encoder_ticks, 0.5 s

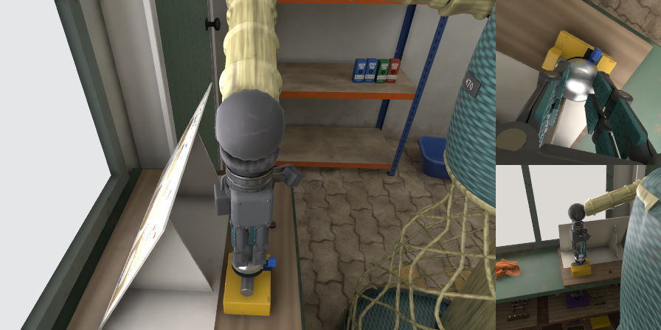R joints 95 1 77 102 91 77 -99, 548 268 138, 1 0 -100, -33 94 -1, 30. Torso joints 749. Camera 482 617 580, 15 -78 -61, -98 -19 0
3124,2062,2924,3206,3087,2923,918,30,749

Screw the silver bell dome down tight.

3121,2060,2916,3204,3088,2916,1585,30,751
